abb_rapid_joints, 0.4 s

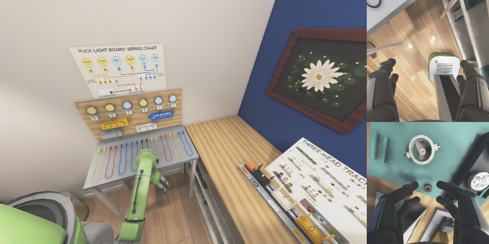R joints 72 29 45 18 143 113 -73, 260 -732 80, 1 0 -100, -81 58 -1, 35, tips 18 -26 147, 18 26 147, -18 26 146, -18 -26 146. L joints 8 -30 56 90 67 -156 149, 390 243 78, 0 0 -100, 0 -100 0, 126, tips 18 74 147, 18 -74 147, -18 -74 147, -18 74 147. Torso joints 763. Base. Camera 116 16 783, 77 17 -62, 22 -98 0
T_ROB_R: MoveAbsJ [71.6,29.3,45.3,18.4,143.1,113.4,-73.4], vmax, fine, tool0;
T_ROB_R: g_MoveTo 35.5;
T_ROB_R: Set_thumb [18.5,-25.9,146.7];
T_ROB_R: Set_index [18.4,25.6,146.6];
T_ROB_R: Set_middle [-18.4,25.9,146.4];
T_ROB_R: Set_ring [-18.4,-25.7,146.5];
T_ROB_L: MoveAbsJ [8.5,-29.9,55.8,90.2,67.3,-156.4,148.6], vmax, fine, tool0;
T_ROB_L: g_MoveTo 126.1;
T_ROB_L: Set_thumb [18.4,74.0,146.6];
T_ROB_L: Set_index [18.4,-74.1,146.5];
T_ROB_L: Set_middle [-18.4,-74.1,146.5];
T_ROB_L: Set_ring [-18.4,74.1,146.5];
Set_torso [763.2];
Set_base [0.0,0.0,0.0];

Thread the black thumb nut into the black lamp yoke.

T_ROB_R: MoveAbsJ [71.6,29.4,44.3,18.7,143.6,112.4,-72.8], vmax, fine, tool0;
T_ROB_R: g_MoveTo 35.4;
T_ROB_R: Set_thumb [18.4,-25.6,146.1];
T_ROB_R: Set_index [18.4,25.8,146.7];
T_ROB_R: Set_middle [-18.4,25.9,146.5];
T_ROB_R: Set_ring [-18.4,-26.3,146.5];
Set_base [0.1,0.0,0.0];
